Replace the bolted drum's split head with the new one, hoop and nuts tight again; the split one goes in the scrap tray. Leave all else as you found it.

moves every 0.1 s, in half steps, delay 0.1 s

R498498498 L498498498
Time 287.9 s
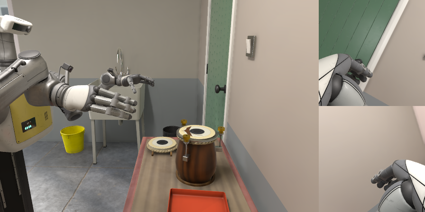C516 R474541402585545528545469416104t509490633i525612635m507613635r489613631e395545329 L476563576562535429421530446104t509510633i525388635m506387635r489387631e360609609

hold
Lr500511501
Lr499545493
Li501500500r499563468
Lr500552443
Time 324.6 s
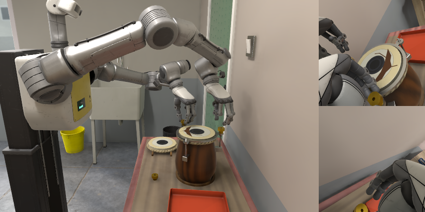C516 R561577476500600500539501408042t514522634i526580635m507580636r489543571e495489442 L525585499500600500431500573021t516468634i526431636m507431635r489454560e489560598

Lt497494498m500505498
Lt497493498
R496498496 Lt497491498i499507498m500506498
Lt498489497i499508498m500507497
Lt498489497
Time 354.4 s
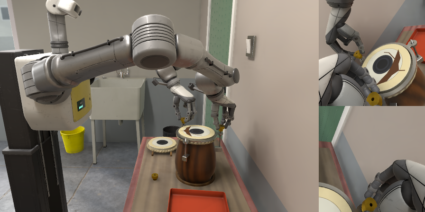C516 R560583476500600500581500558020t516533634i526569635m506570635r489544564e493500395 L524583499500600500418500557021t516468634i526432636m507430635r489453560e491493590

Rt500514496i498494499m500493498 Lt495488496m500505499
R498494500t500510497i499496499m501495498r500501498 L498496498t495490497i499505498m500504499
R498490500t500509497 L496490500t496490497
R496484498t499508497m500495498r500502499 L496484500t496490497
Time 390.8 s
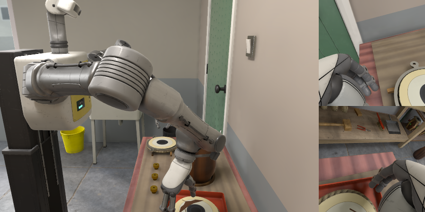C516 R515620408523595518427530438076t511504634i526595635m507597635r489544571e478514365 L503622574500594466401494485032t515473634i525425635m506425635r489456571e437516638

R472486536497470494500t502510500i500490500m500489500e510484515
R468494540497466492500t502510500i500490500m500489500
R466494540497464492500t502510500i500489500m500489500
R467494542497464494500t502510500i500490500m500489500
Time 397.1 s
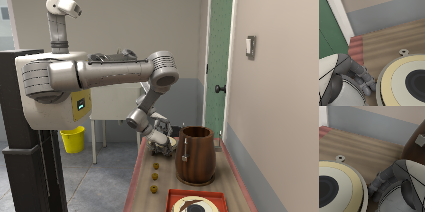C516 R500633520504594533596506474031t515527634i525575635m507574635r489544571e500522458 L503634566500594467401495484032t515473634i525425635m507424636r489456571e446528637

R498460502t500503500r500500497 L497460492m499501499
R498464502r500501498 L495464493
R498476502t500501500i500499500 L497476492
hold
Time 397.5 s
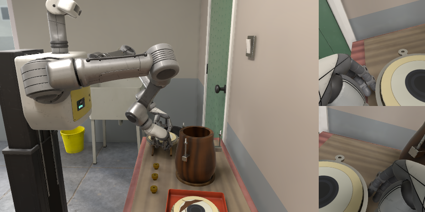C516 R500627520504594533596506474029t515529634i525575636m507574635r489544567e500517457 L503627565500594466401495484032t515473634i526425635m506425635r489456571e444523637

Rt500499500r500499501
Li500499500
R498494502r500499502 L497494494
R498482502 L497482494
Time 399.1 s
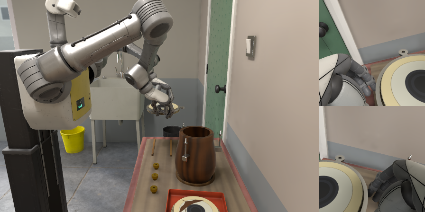C516 R503582513504594533596505474031t515528634i525574636m507575635r489543570e492481437 L506582559500594467401495484032t515474634i525425635m506425635r489456571e431504637

R539484423 L540484415e606514473
R541494421 L540494413
R539496421 L538494413i500499500
R539496421e489498421 L538496411
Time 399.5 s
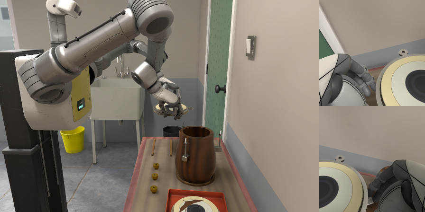C516 R513580496503594534596506474031t515528634i525574636m507575635r489543570e491480418 L515581542499594466401494484033t515474634i525426635m506425635r489456571e453507631

R539498421e485498423 L538496411500500498500
R539498421e481504424 L538498413
R539498421e479508424 L540496413i501500500
R539496421e475508426 L540496411
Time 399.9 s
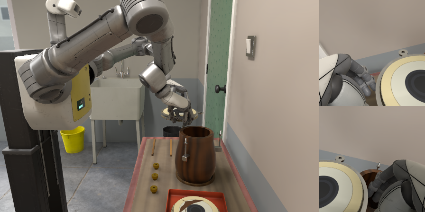C516 R522581479503594534596506474031t515528634i525574636m507575635r489543570e486480400 L525581525500594467401494485033t515474634i525425635m506425635r489456571e473511619

R539496421e474508431 L540496411t500500501
R539498423e472508435 L538496413
R538498425e475510443 L536496415500500498500
R533504436e480512454 L532504426
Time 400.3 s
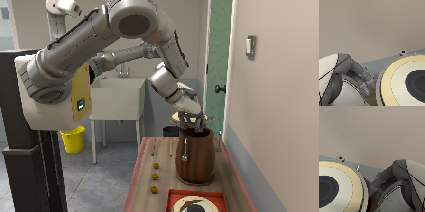C516 R531581462503594534596506474031t515528634i525574636m507575635r489543570e480481386 L534581508499594467401494485032t515474635i526425635m506425635r489456571e489514604

R524512451e490516469 L523510441t500500499
R513520474e502520486 L512518464
R503522494e510518497 L504522483
R498514504 L497514494
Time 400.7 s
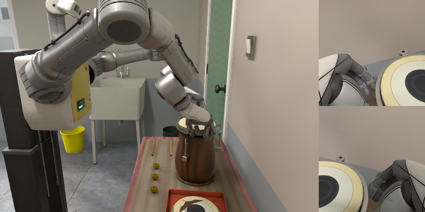C516 R535586454503594534596506474031t515528634i525574636m507575635r489543570e479485381 L537586500500594467401494485032t515473634i526425635m506425635r489456571e494517596

hold
R496496504 L495496495
Li500501500
hold
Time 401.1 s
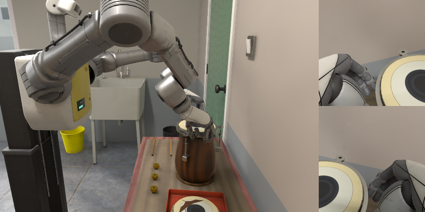C516 R535586454504594533596506474031t515527634i525574636m507575635r489543570e479485381 L537586500500594467401495485032t515474634i526425635m506425635r489456571e494518596

R499500506 L498500496
R499502506 L498502496i499501499
R496506504 L498506496
R496508504 L497508494
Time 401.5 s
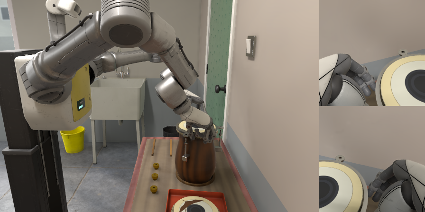C516 R535588454503594533596506474031t515527634i525574636m507575635r489543570e480486381 L538588500500594467401495485032t515474634i525426635m506425635r489456571e495518596

R496508504 L497508494
R496506504 L495508495t500499500i501498500
R497508506 L496508496t500496499i501500500m500502499r500500499
R497508506 L498506496r500500497
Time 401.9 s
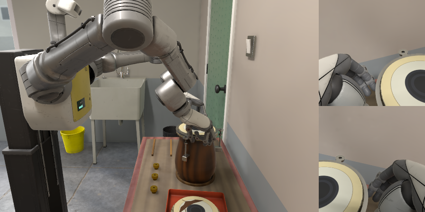C516 R535590454503594533596506474031t515527634i525574636m507575635r489543570e481488381 L537590500500594467401495485032t515473634i525425635m506426635r489456571e495520596

R498508504 L498508496
R498510504 L497510494t500497500r500500497
R496510504 L497510494t500497500r500499497
R496508504 L498508496t500497500
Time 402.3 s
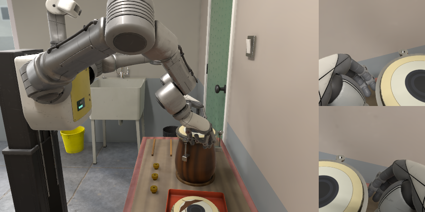C516 R535593454503594533596506473031t515527634i525574636m507575635r489543570e482490381 L538593500500594467401495485031t515473634i526425635m506427634r489456567e495521595

hold
hold
L497496494
hold
L498496496t500499500m500499501r500500501
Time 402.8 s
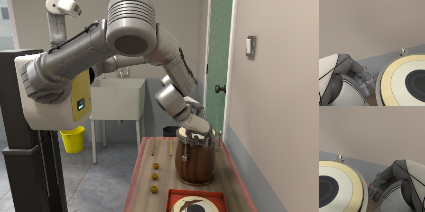C516 R535594454504594533596506473031t515527634i525574636m507575635r489543570e482490381 L537594500500594467401495485030t515472634i526425635m506427634r489455566e495522595

R498496500 L498496500
R497496492 L499496506r500501502
R496498484 L498496516t500499500
R495494476 L499492522i500500501
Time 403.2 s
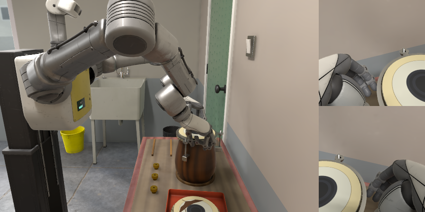C516 R535593452504594534596506474031t515527634i525574635m507575635r489543570e481490380 L538593502500594467401495485030t515472634i526425635m506426635r489456568e494522597

R495472478t500499500i500501500m500501500e480480486 L499472522t500501500i500499501m500499500r500500502
R494448483t499497500i500503500m500503500r500500501e471462489 L496448517t499504500i500497500m500497500r500500503
R484428484498494498500t499496500i500504500m500504500e458452483 L483430512502504500500t499505500i500497500m500496500r500500503
R472426485494488497500e451452480 L468426506506510499500t499504500i500497500m500496500
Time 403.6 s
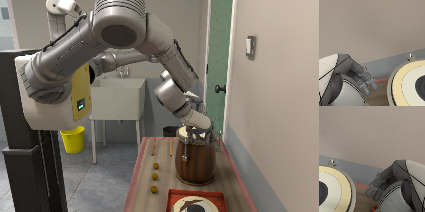C516 R533584448504594533597505475036t514525634i525577635m507578635r489543571e474483376 L537584505500594467401495486036t514475634i526423635m506423635r489456570e491516601

R455450491490480497500i500502500e462464484 L444450488512518497500
R439482499486472498500t500499500e475478489 L424482471518526496500
R436498502486468498500e481486492 L417496463520530496500
R436502504486468498500e483486496 L415500464520530496500
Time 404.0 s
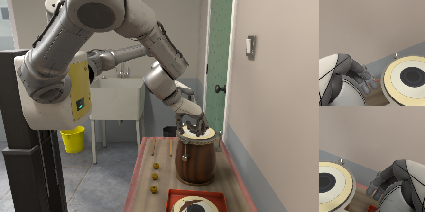C516 R522578447501597525600501493039t514523634i525578636m507579635r489543571e466477373 L522578501499598478400499503040t514477634i526421635m507421635r489456571e491509598

R434500504484468498500 L413500464520528496500
R432498504483468496500 L411500464520528496500
R432498506486468498500 L411506464518528496500
R432500506486468498500 L415520466518528498500e532492428
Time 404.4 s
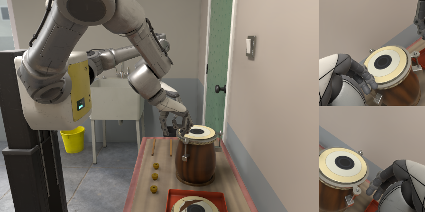C516 R508578447499599513598499518039t514523634i525579636m507579635r489543571e462474371 L503579494500600492403501524040t514477634i526421635m507421635r489456571e497505586

R434504504486468498500 L436548473514522498500e532514432
R436512504486470498500 L458576483510514499500
R446544506488476497500 L479594494
R461574507490482499500e561548519 L492598501
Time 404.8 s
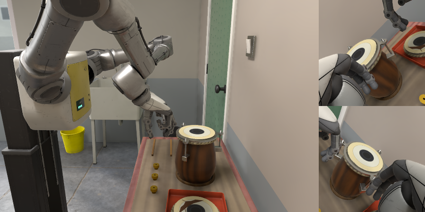C516 R494582447500600503592499538039t514523634i525579636m507579635r489543571e463474372 L494594490500600500406500535040t514477634i526421635m507421635r489456571e504513573

R478594505494490501500e573574518 L498600502
R490600503498496500500e572592510 L498598502
R496600500e560614493 L498592500
R498600500e546624482 L496584500
